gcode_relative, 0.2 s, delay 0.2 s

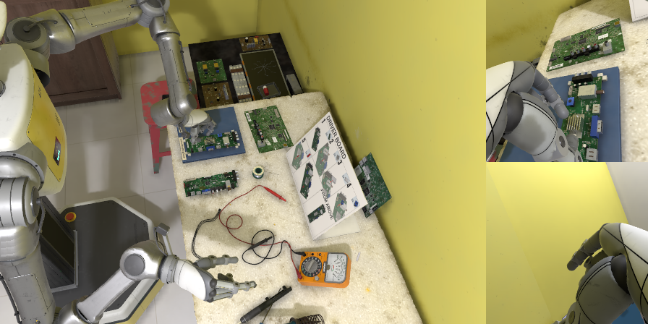R 526 -435 348, 94 8 -33, 22 -88 43, 50, tips 11 5 134, 16 96 136, 7 47 80, -11 43 72. L 528 159 72, 6 -7 -100, -87 -50 -1, 12, tips 16 -31 122, 18 -71 123, 7 -46 79, -11 -43 71. Base. Camera 437 -728 1279, 14 53 -84, 97 -22 3

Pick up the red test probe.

T1 G91 G1 X32.6 Y4.9 Z-34.1 A-4.2 B6.5 C0.5 S26.9
T1 M100 (thumb) 0.5 6.4 0.0
T1 M100 (index) 0.0 -7.2 0.0
T2 G91 G1 X30.3 Y-34.4 Z-5.9 A-3.2 B-2.3 C1.9 S13.4
T2 M100 (middle) -0.3 -0.2 1.0
